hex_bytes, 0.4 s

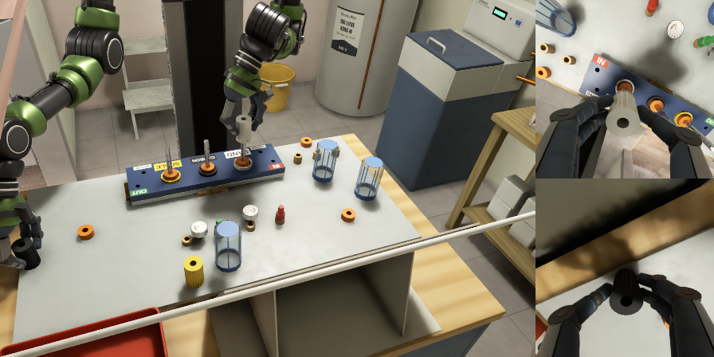R -445 674 520, 0 100 0, -1 0 100, 31, tips 0 -24 146, 12 25 147, -12 23 147. L -29 559 821, 2 100 0, -73 1 -68, 29, tips 0 23 145, 12 -23 147, -12 -23 146. Base. Camera 722, 3 66 75, 100 -5 0

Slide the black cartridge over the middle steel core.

800800800800800800E2480083D7E68007DE7F88007D57EC7F680DA697F980A7FFE31800800800800800800800800800800800800
